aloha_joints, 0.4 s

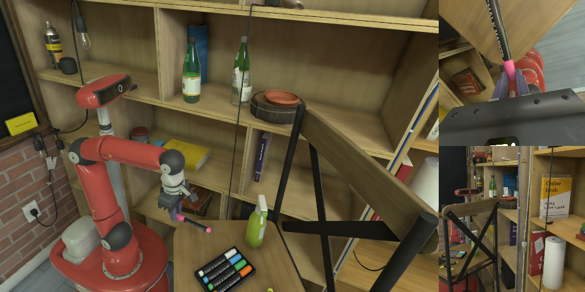R joints 9 -19 10 105 5 93 5, 318 37 827, 1 2 -100, -6 -100 -2, 17. Torso joints 183. Camera 643 -464 1466, -30 80 -52, 92 38 6
[0.151, -0.335, 0.180, 1.832, 0.084, 1.631, 0.082, 0.16, 0.183]

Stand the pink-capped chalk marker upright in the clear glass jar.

[0.180, -0.328, 0.208, 1.754, 0.211, 1.593, 0.304, 0.00, 0.183]
